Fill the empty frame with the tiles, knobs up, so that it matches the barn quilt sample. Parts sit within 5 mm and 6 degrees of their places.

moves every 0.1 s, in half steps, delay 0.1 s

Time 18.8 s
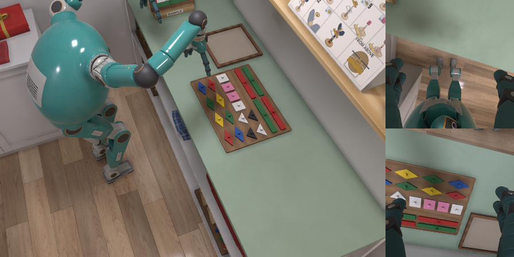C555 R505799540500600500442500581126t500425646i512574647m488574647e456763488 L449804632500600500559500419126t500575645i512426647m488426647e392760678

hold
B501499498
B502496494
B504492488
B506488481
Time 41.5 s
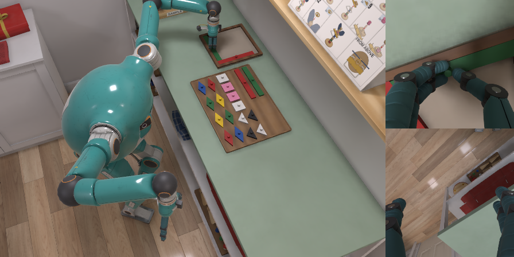C555 R479799365500600500528500596126t500425646i512574647m488574647e408764371 L524854625500600500503500600007t500513645i512489646m488489646e451789631

Lt500501500
L500498500
L500486500
L502474499
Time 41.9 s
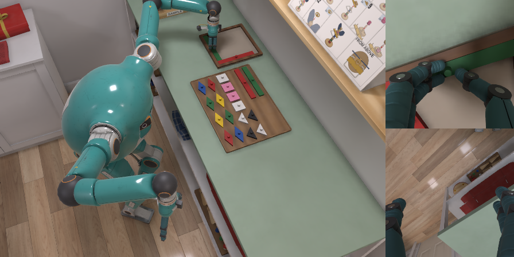C555 R479799365500600500528500596126t500425646i512574647m488574647e408764371 L524854625499600500503500600014t500516645i512485647m488485647e451789631

L502464492500508500500
L504460481500516500500
L510466460500522500500
L516478443500528500500e523500499
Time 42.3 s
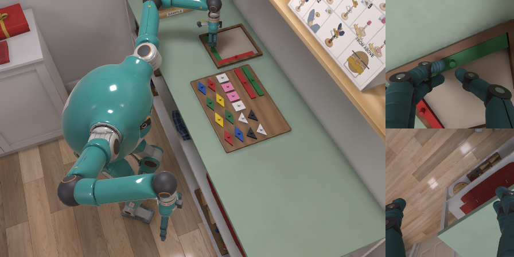C555 R479799365500600500528500596126t500425646i512574647m488574647e408764371 L525846622500600500510500599014t500516645i512485647m488485647e451788631

L519488426500530500500e534498497
L523496414500530500500e546494494
L525500408500530500500e550490492
L524502407500530500500e556488488
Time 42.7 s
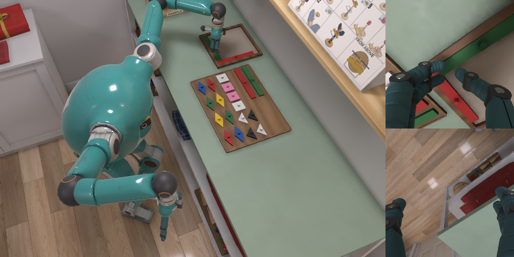C555 R479799365500600500528500596126t500425646i512574647m488574647e408764371 L530844606500600500532500595014t500516645i512485647m488485647e459787631

L524502407500530500500
L524500407500530500500
L525500408498530501500
L525500408498530501500
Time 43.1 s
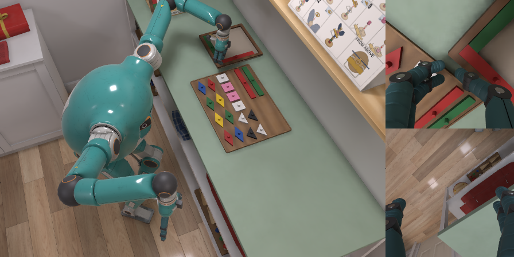C555 R479799365500600500528500596126t500425646i512574647m488574647e408764371 L535844586500600501552499585014t500516645i512485647m488485647e472784627

L525506408499530498500
L525510408499530498500
L521514418498532501500
L518518432498530501500e553488464
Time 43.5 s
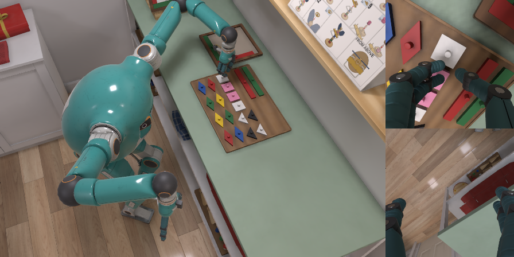C555 R479799365500600500528500596126t500425646i512574647m488574647e408764371 L540845566500600501570500571014t500516645i512485647m488485647e487782620

L512518452500524500500
L509514470499518498500
L503510486499512498500
hold
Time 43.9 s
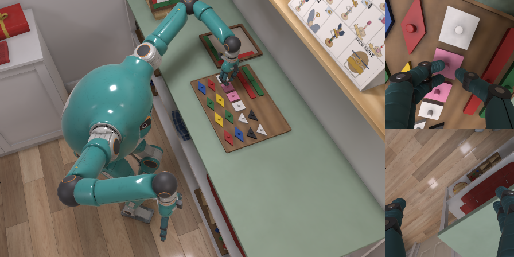C555 R479799365500600500528500596126t500425646i512574647m488574647e408763371 L543849557500600500581500558014t500516645i512485647m488485647e496780614

L500500500500500500500
hold
L500502500
L497506499
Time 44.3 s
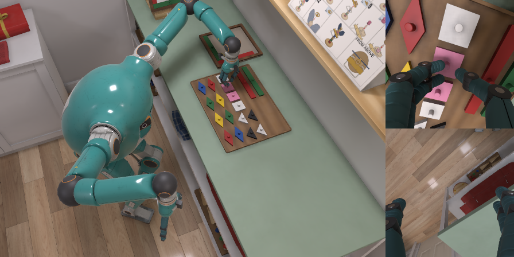C555 R479799365500600500528500596126t500425646i512574647m488574647e408763371 L543849557500600500582500558014t500516645i512485647m488485647e497780613

L497512499
L500522500
L502526499t500496500i500504500m500504500
L500520500t500495500i500505500m500505500
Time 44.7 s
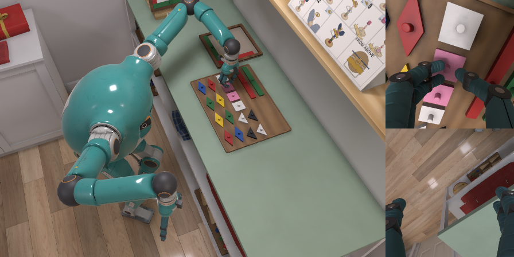C555 R479799365500600500528500596126t500425646i512574647m488574647e408763371 L543852556500600500582500558014t500516645i512485647m488485647e497781613

L500512500t500495500i500505500m500505500
L500506500t500495500i500505500m500505500
Lt500495500i500505500m500505500
Lt500497500i500501500m500505500
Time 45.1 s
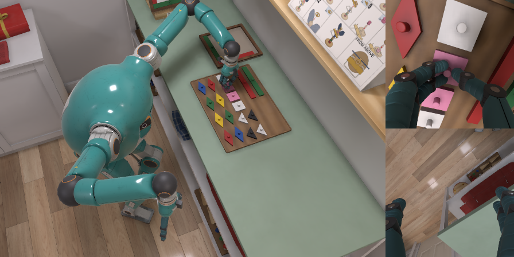C555 R479799365500600500528500596126t500425646i512574647m488574647e408763371 L543855556500600500582500558003t500510646i512490647m488490647e498781613

Lt500498499i500502499m500501499
L500500500m500501499
L500488500
L499474503
L499462510
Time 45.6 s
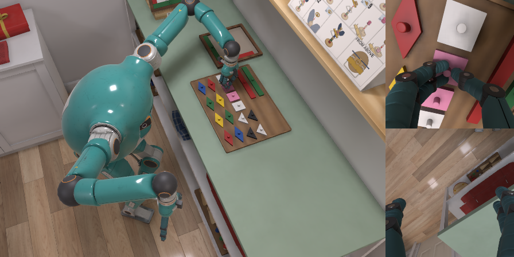C555 R479799365500600500528500596126t500425646i512574647m488574647e408764371 L543854556500600500582500558001t500510646i512491647m488491647e497781613

L500460522
L499466543
L500476564
L500488585
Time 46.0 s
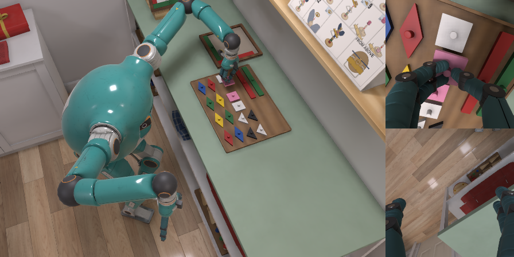C555 R479799365500600500528500596126t500425646i512574647m488574647e408763371 L543846561500600500582500558001t500510646i512491647m488491647e493780616

L500498600
L498500605
L498500605
L498500605
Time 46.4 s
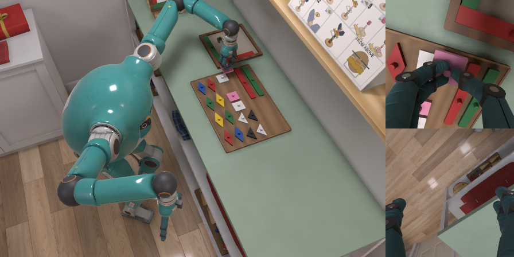C555 R479799365500600500528500596126t500425646i512574647m488574647e408764371 L542844582500600500582500558001t500510646i512491647m488491647e481782623

L499500603e455512519
L500504593e466514514
L499510577500502500500
L499514555
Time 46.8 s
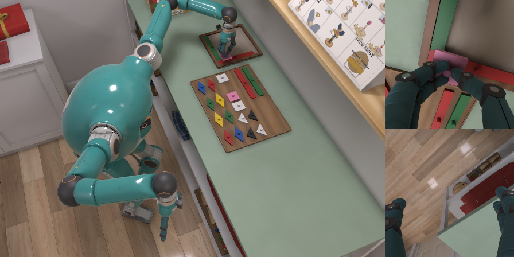C555 R479799365500600500528500596126t500425646i512574647m488574647e408764371 L542845603500600500582500558001t500510646i512491647m488491647e472785627

L500514533
L501510516502500499500
hold
hold
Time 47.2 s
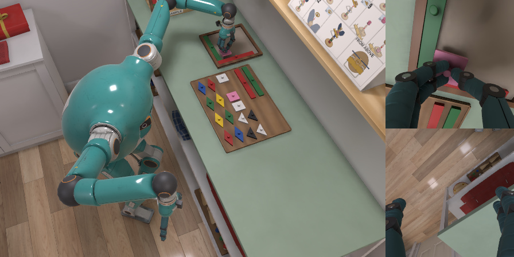C555 R479799365500600500528500596126t500425646i512574647m488574647e408764371 L542847612500600500582500557001t500510646i512491647m488491647e470785628

hold
hold
L499508498500498500500
L498516497500496500500
L500522496
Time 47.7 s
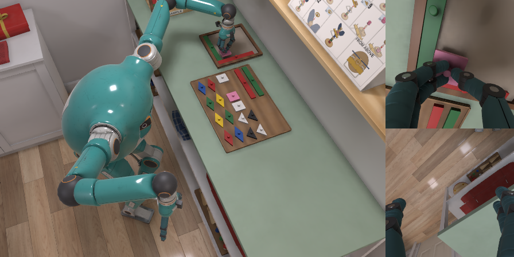C555 R479799365500600500528500596126t500425646i512574647m488574647e408764371 L541849612500600500582500558001t500510646i512491647m488491647e469785628

L501524497
L500522500
L497516499
L498508497
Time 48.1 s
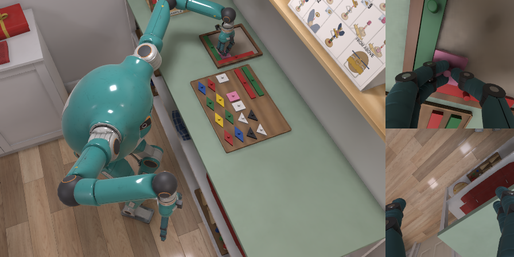C555 R479799365500600500528500596126t500425646i512574647m488574647e408764371 L541853611500600500581500559001t500510646i512491647m488491647e470785628

L498502497
Lt500500499i500500499m500499499
Lt500504500i500497500m500496500
L500498500t500506500i500495500m500494500
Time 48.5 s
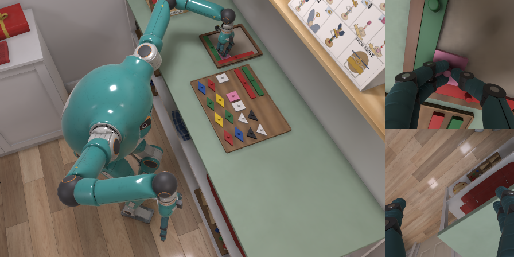C555 R479799365500600500528500596126t500425646i512574647m488574647e408764371 L541854611500600500581500558002t500510645i512491646m488491646e470785628

Li500495500m500494500
hold
Lm500498500
L500498500
L500486500
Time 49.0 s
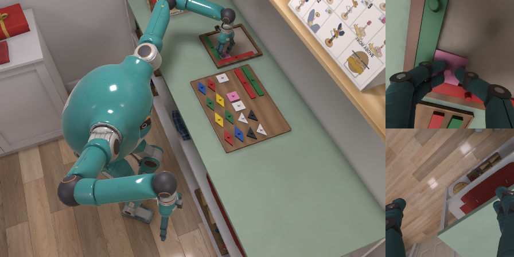C555 R479799365500600500528500596126t500425646i512574647m488574647e408764371 L541854611500600500581500558013t500516645i512485646m488485646e470785628

L499474498
L498464489
L497460476500502500500
L494466454500506500500
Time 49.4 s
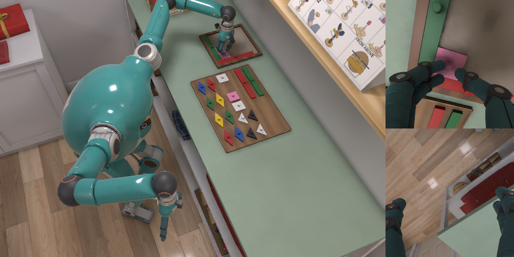C555 R479799365500600500528500596126t500425646i512574647m488574647e408764371 L541849610500600500581500559014t500516645i512485646m488485646e469785628

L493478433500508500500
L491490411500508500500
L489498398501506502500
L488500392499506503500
